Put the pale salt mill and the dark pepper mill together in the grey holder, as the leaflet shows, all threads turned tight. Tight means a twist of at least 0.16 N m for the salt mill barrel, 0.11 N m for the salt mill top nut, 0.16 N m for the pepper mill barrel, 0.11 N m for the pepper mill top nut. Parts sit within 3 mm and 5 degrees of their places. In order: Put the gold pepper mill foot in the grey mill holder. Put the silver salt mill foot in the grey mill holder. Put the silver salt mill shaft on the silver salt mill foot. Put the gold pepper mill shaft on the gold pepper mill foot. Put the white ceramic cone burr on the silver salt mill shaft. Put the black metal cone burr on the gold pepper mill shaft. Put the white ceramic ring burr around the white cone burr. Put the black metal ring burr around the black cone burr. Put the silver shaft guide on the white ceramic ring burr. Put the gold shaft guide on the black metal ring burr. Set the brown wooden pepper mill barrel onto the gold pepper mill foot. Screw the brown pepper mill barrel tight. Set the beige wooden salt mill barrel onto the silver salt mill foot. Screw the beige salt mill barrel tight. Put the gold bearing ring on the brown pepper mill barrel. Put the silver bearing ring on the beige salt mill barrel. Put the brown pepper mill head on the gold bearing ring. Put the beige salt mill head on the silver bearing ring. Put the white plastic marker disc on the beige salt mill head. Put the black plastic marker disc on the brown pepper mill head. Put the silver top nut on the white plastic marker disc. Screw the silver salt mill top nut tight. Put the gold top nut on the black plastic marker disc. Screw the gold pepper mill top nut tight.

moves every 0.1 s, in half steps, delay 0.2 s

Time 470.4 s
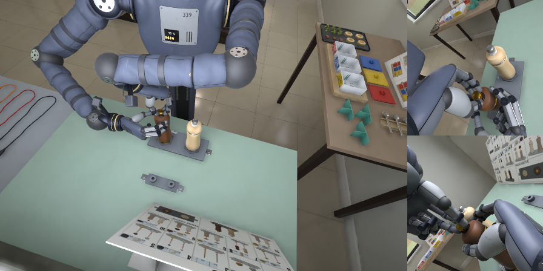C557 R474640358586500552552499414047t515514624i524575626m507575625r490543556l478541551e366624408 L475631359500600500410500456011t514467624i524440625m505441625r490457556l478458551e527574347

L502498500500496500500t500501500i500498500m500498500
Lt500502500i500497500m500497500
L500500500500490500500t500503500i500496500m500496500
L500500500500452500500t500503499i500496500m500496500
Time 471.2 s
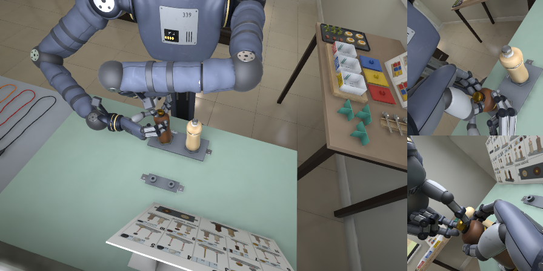C557 R474640358586500552552499414047t515514624i524575626m507575625r490543556l478541551e366624408 L475631359500600500438500421022t515472624i524435625m505435625r490457556l478458551e531576347

L500500500500386502500t500500501r500502507l501502506e598504501
L500500500500386502500r500501503
L500498500500388500500l500500503e602488513
L500500500500388502500r500500502l500500502
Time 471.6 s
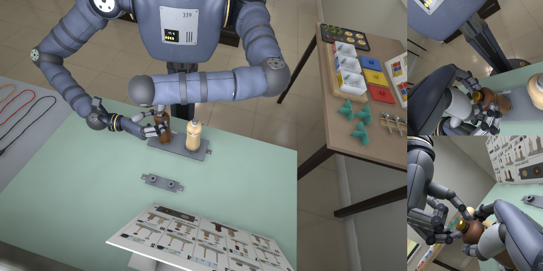C557 R474640358586500552552499414047t515514624i524575626m507575625r490543556l478541551e366623408 L475631358501600500517499401024t515473624i524434625m506434625r490459561l478460555e549578346

L500500500500388502500e592464525
L500498502500400502500l501501502
L500498502500414502500r500500502e544426522
L500498500500424502500r500500502
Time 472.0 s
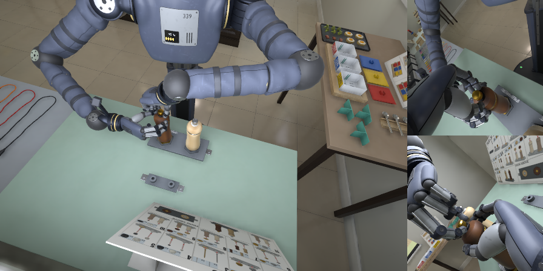C557 R474640358586500552552499414047t515513624i524575626m507575625r490543556l478541551e366624408 L475632358501600500583499444023t515473625i524434625m506434625r490459563l478461558e568574350

L500500500500432502500
L500500502500438500500r500500501
L502500504500442500500e498480504
L500500504500436500500e512542492
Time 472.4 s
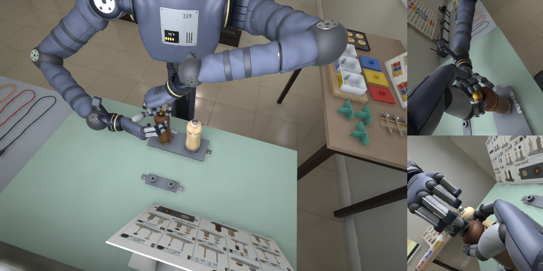C557 R474640358586500552552499414047t515514624i524575626m507575625r490543556l478541551e366624408 L475631358500600500600500495023t515473625i524434625m506434625r490459565l479461559e574558354

L500500500500424500500e510592482
L500500496500412500500e484586478
L498498496498400500500
L496498498498392500500
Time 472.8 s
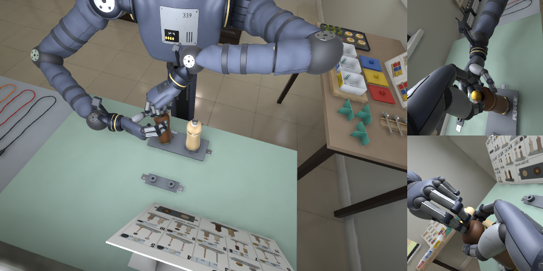C557 R474640358586500552552499414047t515513624i524575626m507575625r490543556l478541551e366624408 L475631359501600501590499544023t515473625i524434625m506434625r490460566l479461559e574563353

L496500500498388500500e386510473
L498500500500388498500e374494481
L500500500500388496500e372476491
L500498500500386496500e380472501
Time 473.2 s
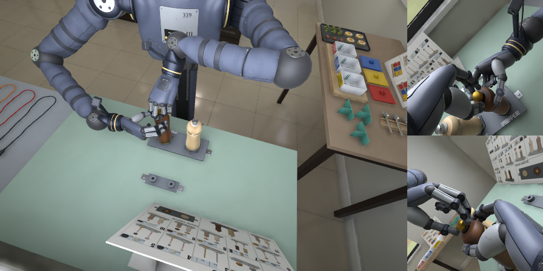C557 R474640358586500552552499414047t515514624i524575626m507575625r490543556l478541551e366624408 L475631359499600501532500595023t515473625i524434625m506434625r490460566l479461559e559571347

Rt501533492i498483496 L500500500498386496500e398496505
L502500500500390496500e422510507
L502500502500424498500
L500500502500468498500
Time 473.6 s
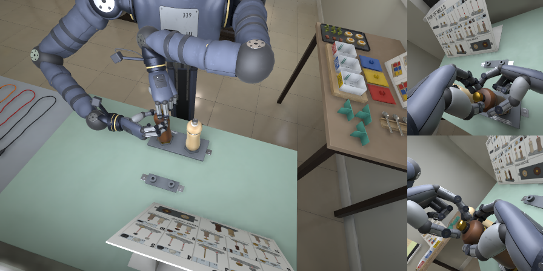C557 R474640358586500552552499414047t515514624i524575626m507575625r490543556l478541551e366624408 L474631358499600500452500588023t515473625i524434625m506434625r490460566l479461559e535568346

hold
L502500500
Lt500497500i500503500m500502501
L500500500t500494500i500505500m500504501
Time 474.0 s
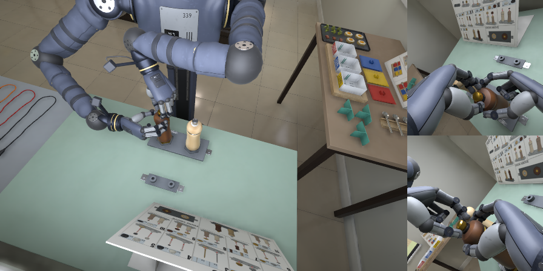C557 R474640358586500552552499414047t515514624i524575626m507575625r490543556l478541551e366624408 L475631359500600500433500574023t515473625i524434625m506434625r490460566l479461559e529570347

Li500505500m500504500
L500500500500502500500t500500499i500506500m500506500
L500500500i500506500m500506500
L500500500500502500500i500501500
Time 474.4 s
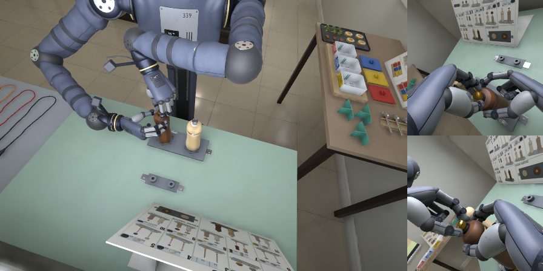C557 R474640358586500552552499414047t515514624i524575626m507575625r490543556l478541551e366624408 L474631359500600500433500574016t515470625i524438626m506438625r490460566l479461559e529570347

Lt501494499i499502499m500501499
L500500502500504500500t501486497i499504498m500503497r500500498l500499499
L500500500500506500500t502484496i499507498m500504497r500500497l501500497
L500500500500538500500t501486496m500505497e520478498
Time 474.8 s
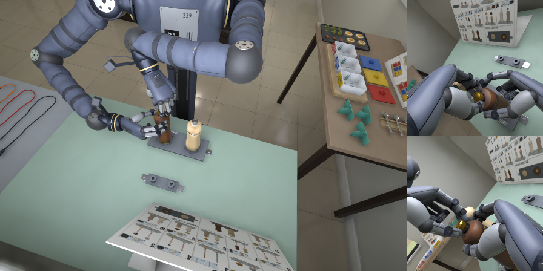C557 R474640358586500552552499414047t515514624i524575625m507575625r490543556l478541551e366624408 L475631359500600500434500575015t515471624i524440626m506441626r490460566l479461559e529570347

L500500500500578500500r500500497l501499497
Rt503533492 L502500500500602500500i498508497m499506497r500500497l501500497e574492493
L502500500500606500500t501486496i498509497
L502500498500606500500t501484495i498510496m499507497r500499497l500500498
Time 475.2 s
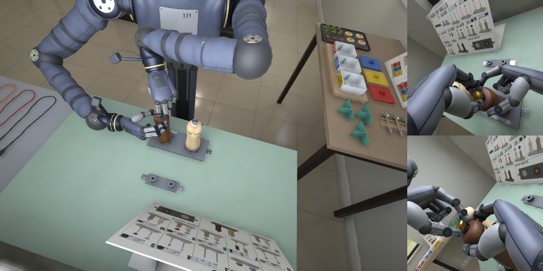C557 R474640358586500552552499414047t515514624i524575625m507575625r490543556l478541551e366624408 L474631359500600500467500594012t515468624i525440626m507441625r490460562l479460556e533566347

L500500500500608500500t501482494l500500498
L500500500502608500500r500499497e620488517
L502500500502608502500l500499498
L502500500500600502500r500499498e592486527
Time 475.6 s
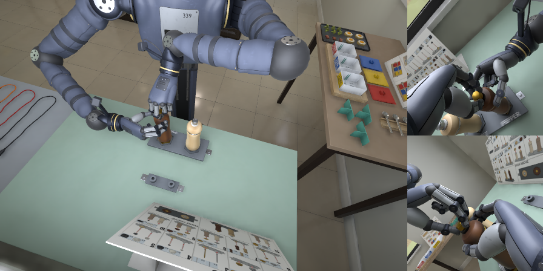C557 R474640358586500551551499414047t515514624i524575625m507575625r490543556l478541551e366624408 L474631359501600500544500590011t516467624i525441625m505442624r490459559l479460553e554565347

L502500500500592502500
L500500500502584500500t500484495i497510496m500507497l500499499
L498500500502572500500r500499499
L498500498502564502500
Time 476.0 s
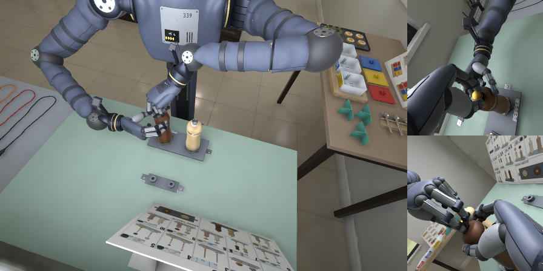C557 R474640358586500551551499414047t515514624i524575625m507575625r490543556l478541551e366624408 L475631359501600499592499538010t516467624i525441625m505441625r490458557l478459552e572561352

L500498498502560502500e506520498
L500500498502564502500e508560492
L500500500500572500500t499484495e496584486
L500498500500576500500
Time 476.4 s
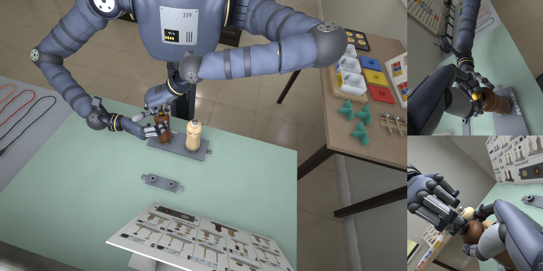C557 R474640358586500551551499414047t515514624i524575625m507575625r490543556l478541551e366624408 L475631359501600500600499492011t516467624i524441625m505441625r490457556l478459551e575559354

L500500500500588500500
L498500500500600500500
L498500500500608500500e416530477
L498500500500608500500
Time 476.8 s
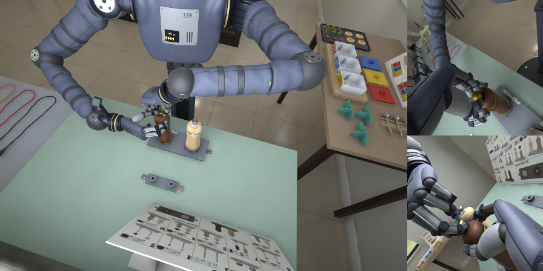C557 R474640358586500551551499414047t515514624i524575625m507575625r490543556l478541551e366624408 L475631359500600500577500437011t516467624i524441625m505441625r490457556l478459551e571575350

L500500500500608500500e402504485
L500500502500608500500t498484495
L500500502498608500500e404488495
Re500498500 L500500500498604498500
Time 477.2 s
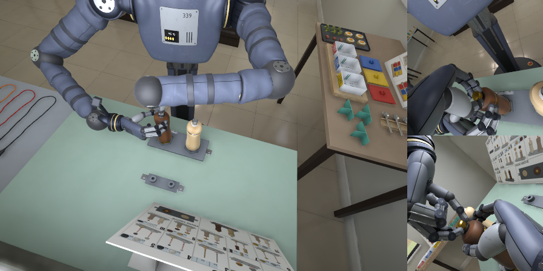C557 R474640358586500552552499414047t515513624i524575625m507575625r490543556l478541551e366624408 L475631359499600501509501400011t515467624i524441625m505441625r490457556l478459551e553580346

L500498500498568498500e446490503
L500500500498528498500
hold
hold
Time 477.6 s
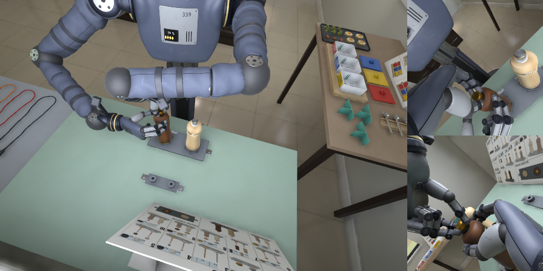C557 R474640358586500552552499414047t515513624i524575625m507575625r490543556l478541551e366623408 L474631359500600501452501413011t514468624i524441625m505442625r490457556l478459551e536578346

hold
Lt500486496i499508498m500506498
L500500500500498500500t500495498i499503499m500502499
L500500500500496500500t500501500i500499500m500499500
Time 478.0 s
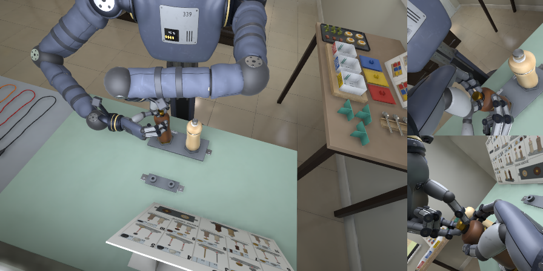C557 R474640358586500551551499414047t515513624i524575625m507575625r490543556l478541551e366623408 L475631359500600500451500413011t514467624i524441625m505441625r490457556l478459551e535578346

Lt500502500i500498500m500498500
L500500500500498500500t500503500i500497500m500497500
L500500500500490500500t500504500i500496500m500496500
L500500500500452500500m500496500
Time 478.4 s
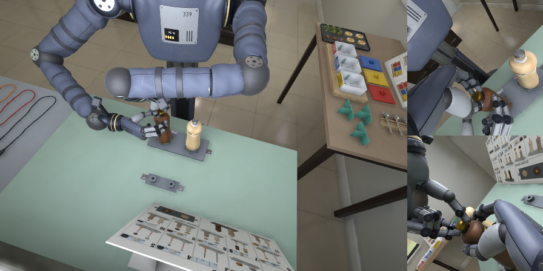C557 R474640358586500551551499414047t515513624i524575625m507575625r490543556l478541551e366623408 L475631359500600500452500412015t514470624i524439625m505440625r490457556l478459551e536578346

L502500500500412500500t500502500i500497500m500497500r500501502l500501501e568504497
L504500498500392500500m501498500r500501504l500501503
L502498498500388500500i500498500m501498500r500503505l501502506
L500498500500388502500t501500500r500501506e602494513
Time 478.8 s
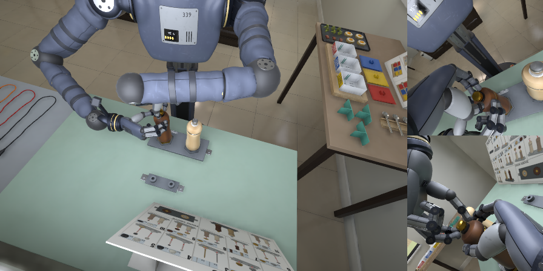C557 R474640358586500552552499414047t515513624i524575625m507575625r490543556l478541551e366623408 L475632359501600500494500400022t514473624i524435625m505435625r490458557l478459551e543579346

L500500502500388502500
L500498500500388500500r500500504l500500502e592468523
L500498500500392502500l500500502
L500498500498408502500e552430522
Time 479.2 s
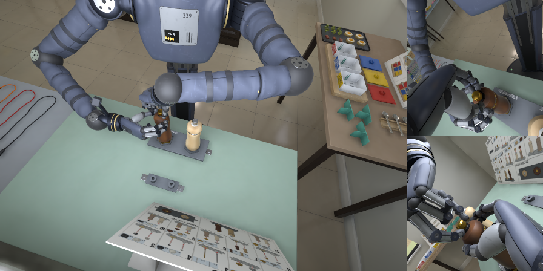C557 R474640358586500552552499414047t515514624i524575625m507575625r490543556l478541551e366624408 L475632359501600500569500427024t515473624i524434625m506434625r490459563l479461557e564578348

L500500502500426502500r500500501l500500502
L498498500500434500500
L500498500500436500500e502448510
L502500502500438500500e506496502
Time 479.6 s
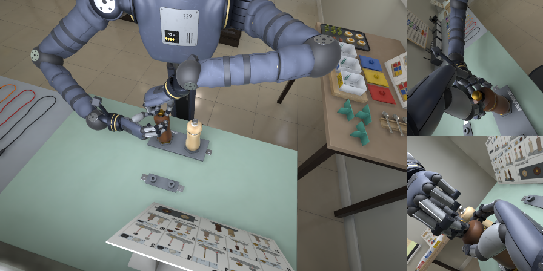C557 R474640358586500551551499414047t515514624i524575625m507575625r490543556l478541551e366624408 L475631359501600500598499483024t515473624i524434625m506434625r490460565l479461559e575566353

L500500502500436502500e510546494
L500500500500434502500e500574492
L500500498500420500500e482598484
L498500498500406500500
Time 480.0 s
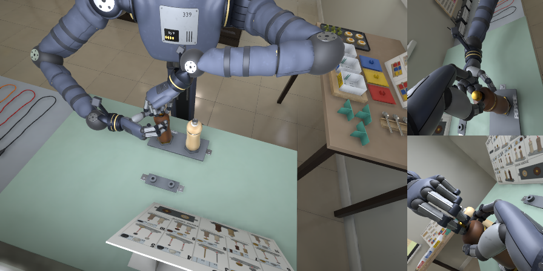C557 R474640358586500552552499414047t515514624i524575625m507575625r490543556l478541551e366623408 L475631359500600500596500529024t515473624i524434625m506434625r490460566l478461560e576564353

L496496498498428500500e446542481
L498500500498468500500
hold
hold
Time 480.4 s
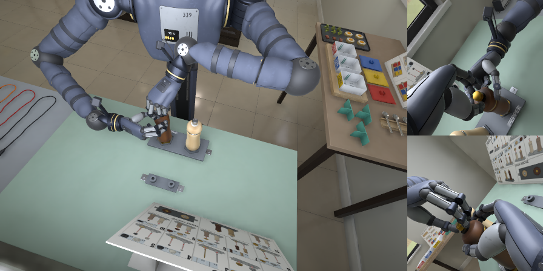C557 R474640358586500552552499414047t515514624i524575625m507575625r490543556l478541551e366623408 L474631359499600500568500573024t515473624i524434625m506434625r490460566l478461560e569579350

hold
hold
Lt500495500i500505500m500504500
L500500500500502498500
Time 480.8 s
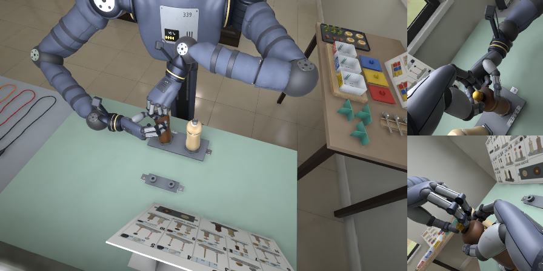C557 R474640358586500552552499414047t515513624i524575625m507575625r490543556l478541551e366623408 L475631358499600500567500574024t515473624i524434625m506434625r490460566l478461560e569580350

L500500500500504500500i500505500m500504500
Lt500496500i500505500m500505500
L500500500500502500500t500501500i500505500
Li499501500m500505500
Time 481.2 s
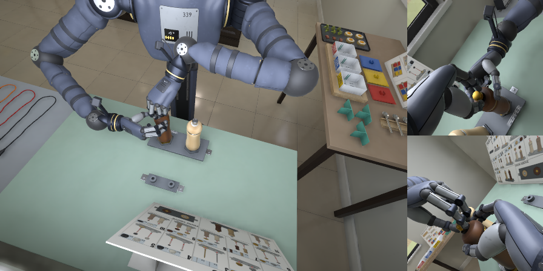C557 R474640358586500552552499414047t515514624i524575625m507575625r490543556l478541551e366623408 L475631359500600500569500573016t515469624i524438625m506438625r490460566l478461560e569579350

L500500500500502500500t500493498i499503499m500502499l500500499
L502500500500508500500t501485496i498506498m500504498r500500497l501500497
L502500502500526500500t501482495i499508497m500505497
L502500500500546500500t501487496i499506497m500504497
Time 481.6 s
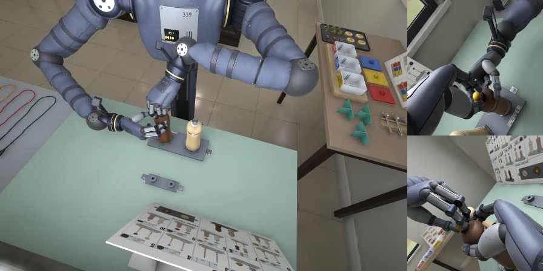C557 R474640358586500552552499414047t515514624i524575625m507575625r490543556l478541551e366623408 L474631358500600500570500572014t515469624i524440626m506440626r490460566l478461559e569579350

L500500500500558500500t501487496i499508497m500506497r500500497l501500497
L500500500500556500500e530482510
L500498500500534502500t501486496r500500497
Lr500500497l500500498
